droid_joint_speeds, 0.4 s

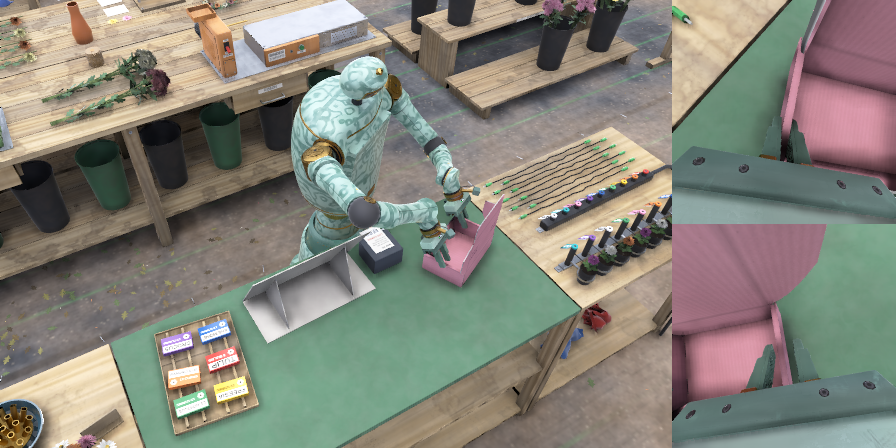R joints 115 37 -128 114 -143 68 -104, 538 -195 97, 49 -5 -87, -6 -100 2, 26. L joints 49 14 -55 103 57 -117 92, 528 45 54, 49 -5 -87, -10 -100 0, 9. Torso joints 293. Base. Camera 856 -1459 1632, -35 59 -73, 87 50 -1

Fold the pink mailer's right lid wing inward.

[0.03, 0.51, 0.18, -0.08, 0.89, -0.54, -0.65, 0.80, 0.00, 0.00, 0.00, 0.00, 0.00, 0.00, 0.00, 1.00, 0.000, 0.000, 0.000, 0.000]
